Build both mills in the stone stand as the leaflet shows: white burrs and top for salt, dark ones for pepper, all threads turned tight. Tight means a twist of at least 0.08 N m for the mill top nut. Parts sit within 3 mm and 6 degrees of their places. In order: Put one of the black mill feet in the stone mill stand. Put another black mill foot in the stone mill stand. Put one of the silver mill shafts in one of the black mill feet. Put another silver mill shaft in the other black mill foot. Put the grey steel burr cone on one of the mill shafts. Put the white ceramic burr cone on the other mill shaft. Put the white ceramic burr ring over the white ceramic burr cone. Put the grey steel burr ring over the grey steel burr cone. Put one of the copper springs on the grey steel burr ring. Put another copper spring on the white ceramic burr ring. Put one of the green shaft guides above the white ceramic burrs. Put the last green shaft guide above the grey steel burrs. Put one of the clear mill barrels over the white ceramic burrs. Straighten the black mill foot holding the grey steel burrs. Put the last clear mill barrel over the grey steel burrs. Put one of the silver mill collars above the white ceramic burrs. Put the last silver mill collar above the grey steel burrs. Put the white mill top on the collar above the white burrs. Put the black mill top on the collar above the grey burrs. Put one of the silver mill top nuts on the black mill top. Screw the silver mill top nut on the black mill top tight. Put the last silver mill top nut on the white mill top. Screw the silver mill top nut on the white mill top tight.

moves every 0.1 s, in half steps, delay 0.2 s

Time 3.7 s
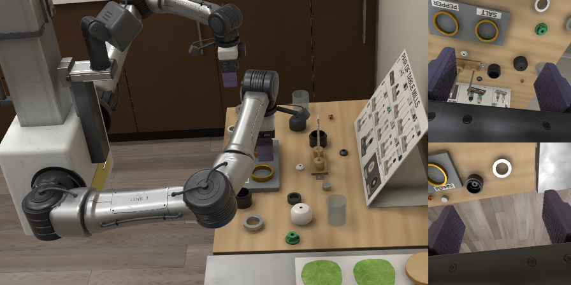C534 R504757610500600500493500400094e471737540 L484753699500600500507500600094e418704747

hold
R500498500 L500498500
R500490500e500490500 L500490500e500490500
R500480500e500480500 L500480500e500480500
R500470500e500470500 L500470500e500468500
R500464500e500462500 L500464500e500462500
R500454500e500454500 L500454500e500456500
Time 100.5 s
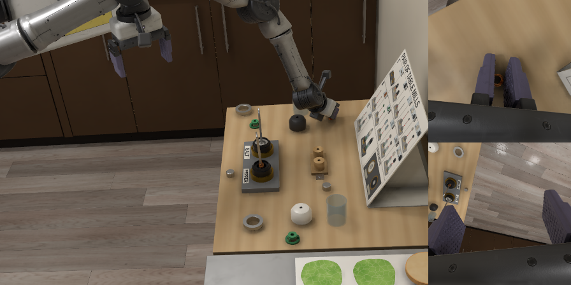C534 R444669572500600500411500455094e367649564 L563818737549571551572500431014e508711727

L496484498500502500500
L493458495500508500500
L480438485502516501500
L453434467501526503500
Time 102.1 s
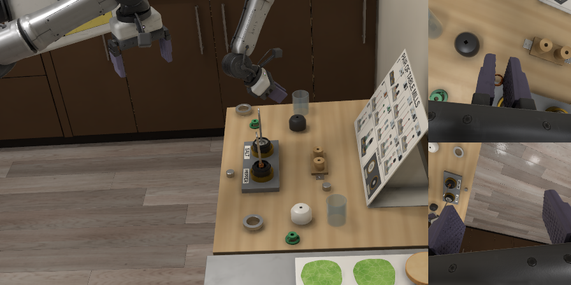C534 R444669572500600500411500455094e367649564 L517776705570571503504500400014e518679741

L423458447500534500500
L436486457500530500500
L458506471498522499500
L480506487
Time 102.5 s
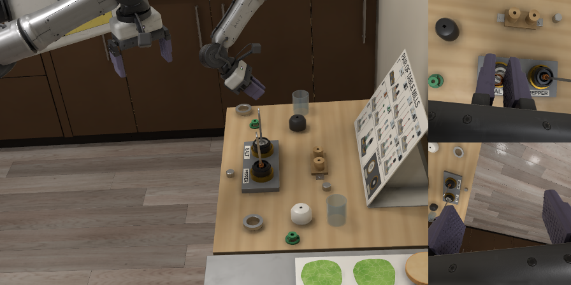C534 R444669572500600500411500455094e367649564 L502768694569571486480500402014e517682741

hold
hold
hold
L513500495
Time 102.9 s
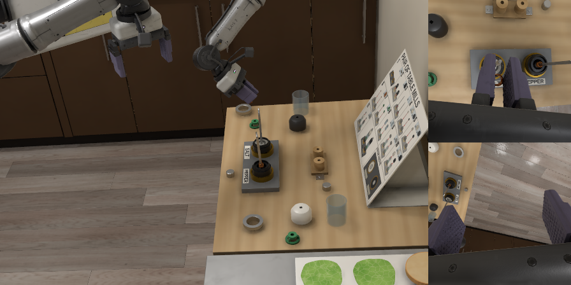C534 R444669572500600500411500455094e367649564 L499769692568571483476500403014e517684740

L526500490
L532500487
L526500490
L516508494
L507516499501500498500
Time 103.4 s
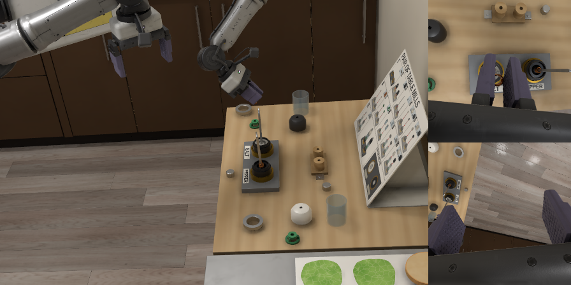C534 R444669572500600500411500455094e367649564 L504769691568571483476500403014e518682740

L500522500
L497522501
L500522500
L500522500
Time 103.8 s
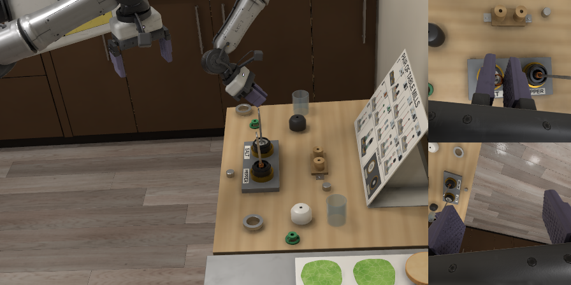C534 R444669572500600500411500455094e367649564 L505772690569570483476500403014e517685739

L500526500e498518490
L500532500
L500550500
L497572501
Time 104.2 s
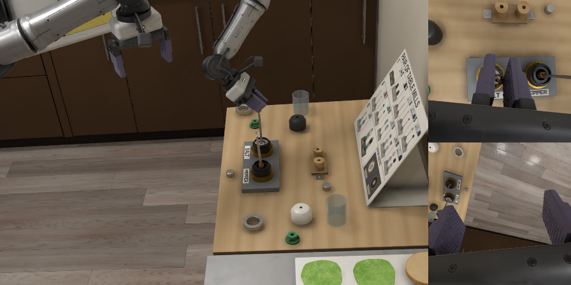C534 R444669572500600500411500455094e367649564 L506778690569570483476500403014e516689738

L497586501
L500588500
L500576500
L498560499
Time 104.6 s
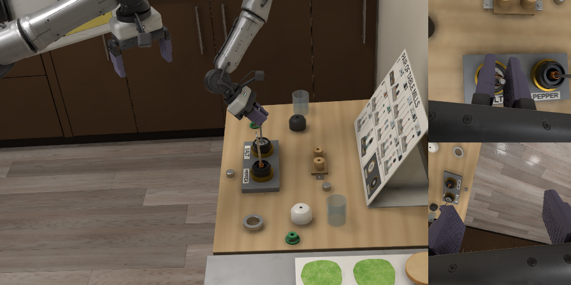C534 R444669572500600500411500455094e367649564 L506792690569570483476500403014e512700736

L498532499
L500510500
hold
hold
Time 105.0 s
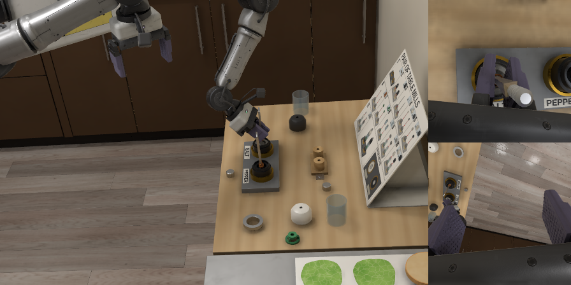C534 R444669572500600500411500455094e367649564 L505803690569570483476500403014e509706734

L500500500
hold
hold
L500500500500500500540
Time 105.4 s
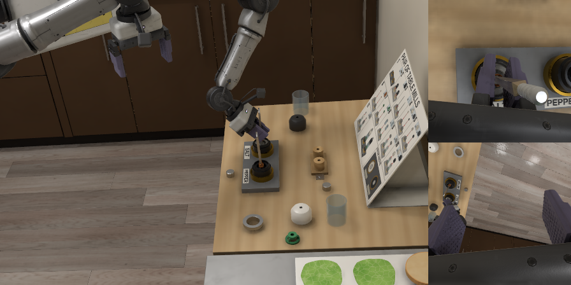C534 R444669572500600500411500455094e367649564 L505803690569570483476500403014e509706734

L500500500500500500540
L500500500500500500540
L500500500500500500539
hold
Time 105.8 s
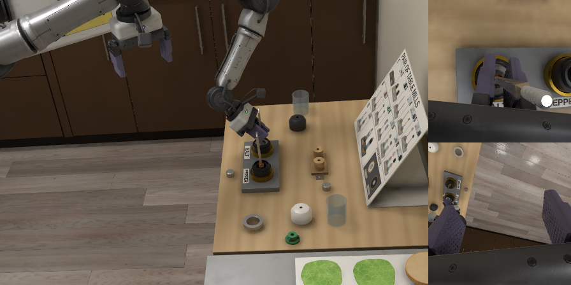C534 R444669572500600500411500455094e367649564 L505803690569570483476500403022e509706734

hold
hold
hold
L497496501
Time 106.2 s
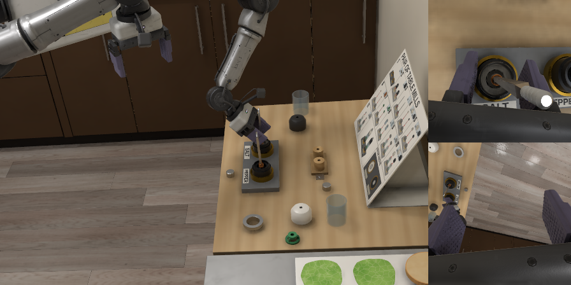C534 R444669572500600500411500455094e367649564 L505803690569570483476500403057e509706734

L481480505
L463462515
L450456540500494500500
L449462567500486500500
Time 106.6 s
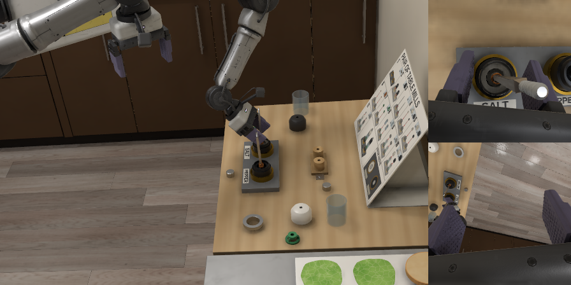C534 R444669572500600500411500455094e367649564 L503800691569570483476500403057e510705735

L468488591500482500500
L490514605500482500500e497488523
L507532610500484500500
L514538608502484501500
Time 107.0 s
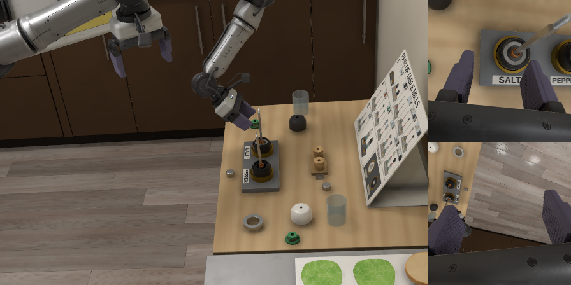C534 R444669572500600500411500455094e367649564 L495795705570570489485500401057e509702741

L515542607502482501500
L517542601500484500500
L525544574500488500500
L532542542502492501500
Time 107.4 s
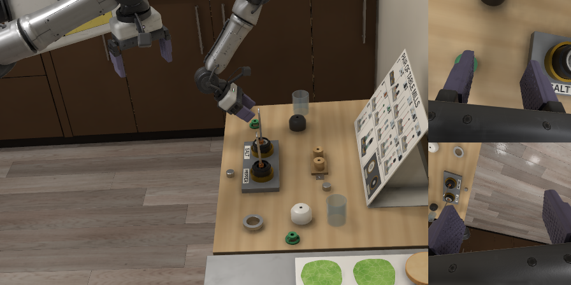C534 R444669572500600500411500455094e367649564 L497803727571571498497500400057e506702745

L523526512
L510510502
hold
hold
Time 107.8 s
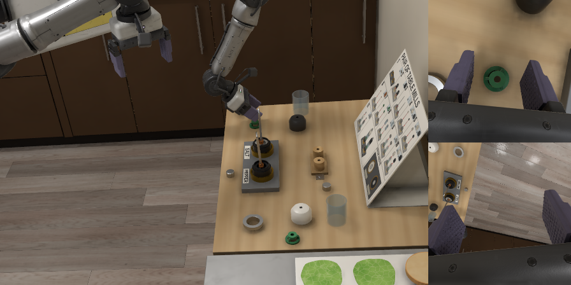C534 R444669572500600500411500455094e367649564 L502810735571571501501500400057e505704745

hold
hold
L498518499
L497536497
L495544496
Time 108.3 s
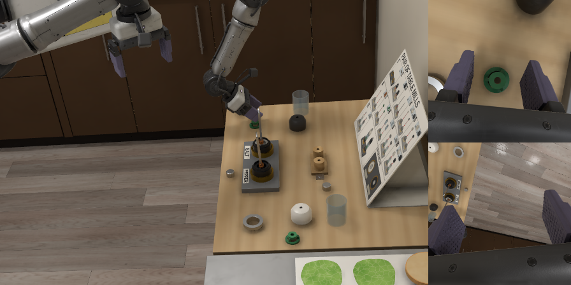C534 R444669572500600500411500455094e367649564 L502811735571571502502501400057e504705745

L497538497
L501522498
hold
L502500501
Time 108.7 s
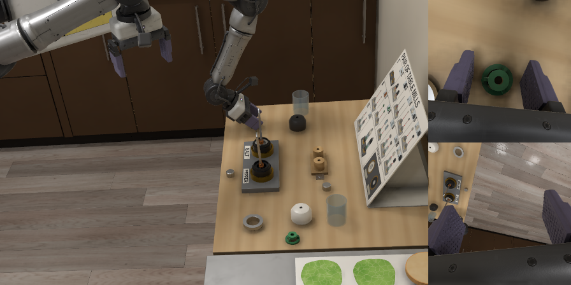C534 R444669572500600500411500455094e367649564 L502818734571571501501501400057e501711744

hold
L500500500498500499471
hold
hold
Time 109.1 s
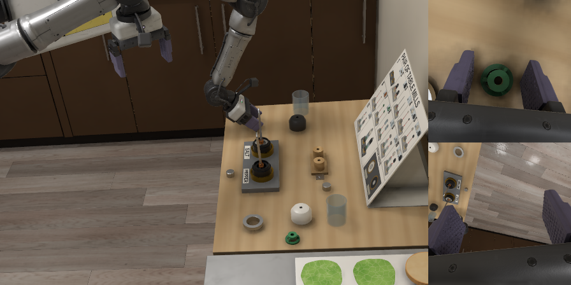C534 R444669572500600500411500455094e367649564 L502818734571571501502500400057e501711744

hold
hold
hold
L500496500
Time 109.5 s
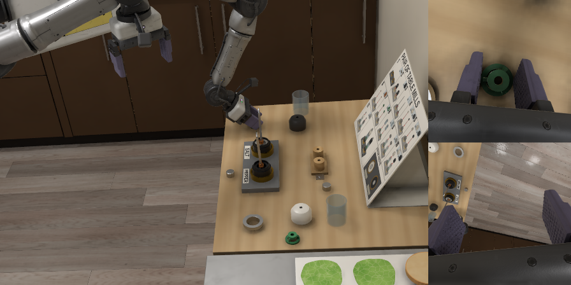C534 R444669572500600500411500455094e367649564 L502818734571571501502500400039e501711744

L500474500
L499448497500502500500
L499424487500508500500
L497412471500512500500
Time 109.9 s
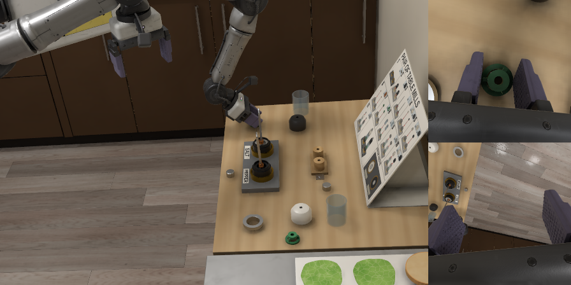C534 R444669572500600500411500455094e367649564 L502813734571571501501500400038e503707745

L494412449500512500500
L490420432500512500500
L488430421500512500500
L487434418500514500500
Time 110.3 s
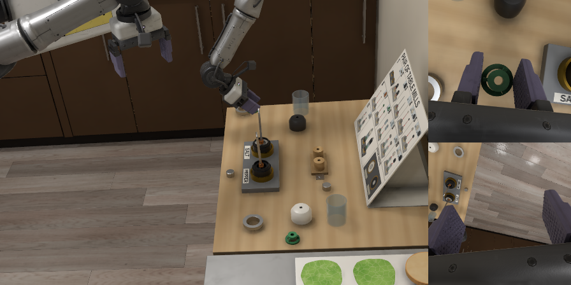C534 R444669572500600500411500455094e367649564 L500796725570571495493500400038e510695745

L488434416498514499500
L486434416498512499500
L487436414498512499500
L488438416500512500500
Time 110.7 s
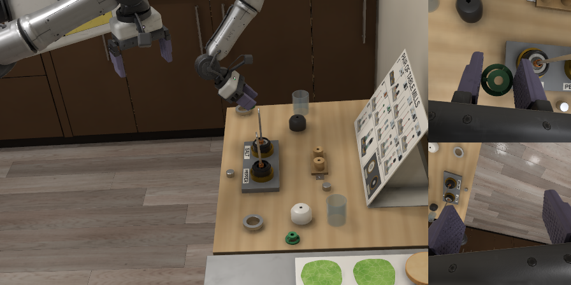C534 R444669572500600500411500455094e367649564 L498782709570571489484500401038e513690743

L490444428500512500500
L491456444500510500500
L496476468
L498492488
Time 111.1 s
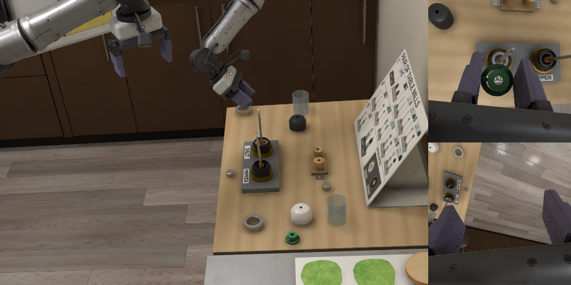C534 R444669572500600500411500455094e367649564 L496771694568571484477500403038e515688741

hold
hold
hold
L519504495
L539506491
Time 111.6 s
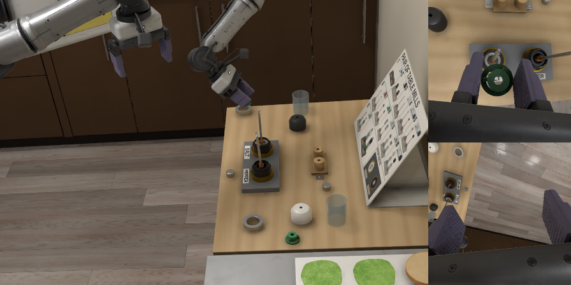C534 R444669572500600500411500455094e367649564 L496770692568571483476500403038e515688740

L551506487
L544508489
L527512494
L510518498
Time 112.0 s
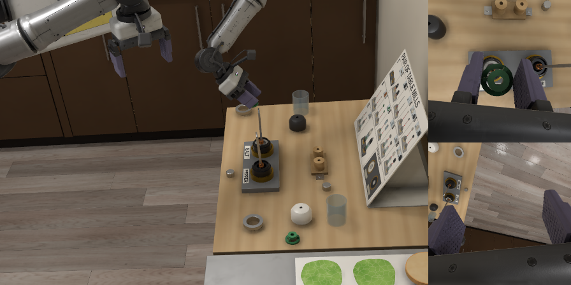C534 R444669572500600500411500455094e367649564 L503771691568571483476500403038e517684740

L500522500
L497522501
L500520500
L500522500e499514491
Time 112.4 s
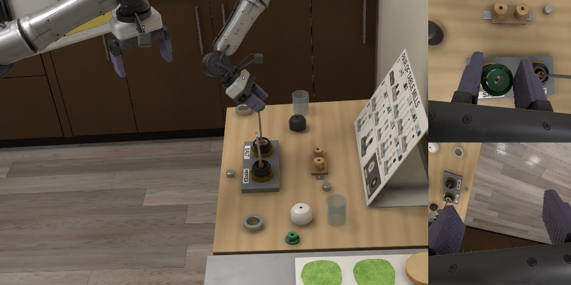C534 R444669572500600500411500455094e367649564 L505775690569571483476500403038e516686740

L500524500
L500530500
L498548499
L500568500
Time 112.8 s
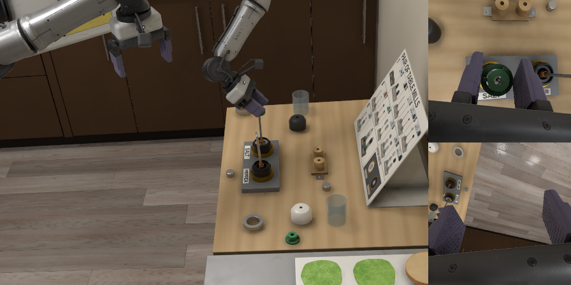C534 R444669572500600500411500455094e367649564 L506779690569571483476500403038e516690738

L498584499
L499588502
L497576501
L499556502
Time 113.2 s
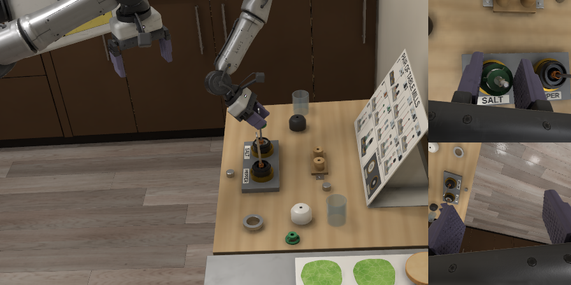C534 R444669572500600500411500455094e367649564 L505794690569571483476500403038e511702736

L500530500
hold
L500500500
L500500500
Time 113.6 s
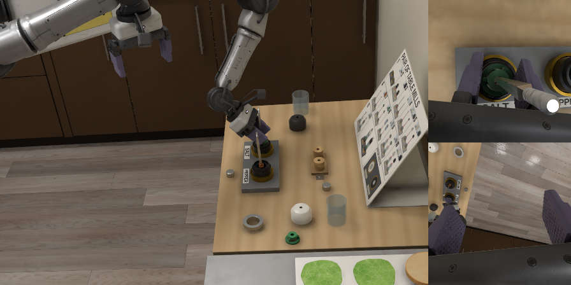C534 R444669572500600500411500455094e367649564 L505804690569571483476500403038e509707734

hold
L500500500500500500519
hold
hold
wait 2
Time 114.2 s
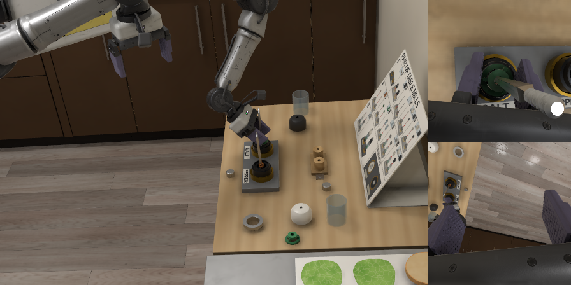C534 R444669572500600500411500455094e367649564 L505804690568571483476500403038e509707734

hold
L497496501
L481480505
L461460505
